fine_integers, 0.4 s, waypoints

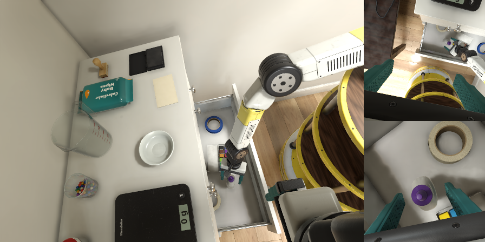R 645 19 117, 14 31 -94, 92 -40 0, 75. L 625 225 835, 0 0 -100, 0 -100 0, 110. Camera 707 181 1203, 12 -44 -89, -97 13 -20
64540,1867,11700,-24474,-15956,-4262,7480,62535,22467,83498,31415,-5,-39,11000

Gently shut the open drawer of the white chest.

62648,-232,22059,-26951,-12402,-4034,7480,62514,22485,83512,31417,-6,-14,11000
